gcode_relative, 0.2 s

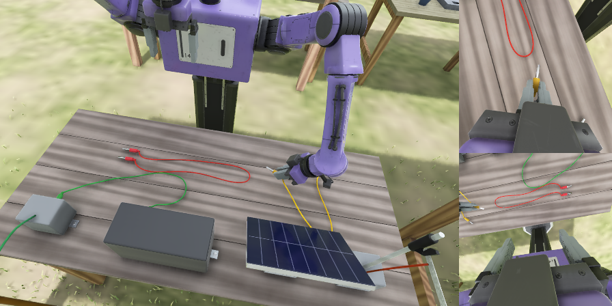R 357 -31 421, 0 0 -100, 0 -100 0, 94. L 435 323 74, -25 -49 -84, -89 46 0, 12. Base. Camera 904 174 772, -60 -4 -80, -15 99 6

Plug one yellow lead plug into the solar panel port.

T2 G91 G1 X1.2 Y-0.6 Z5.4 A0.0 B0.0 C7.5 S0.3
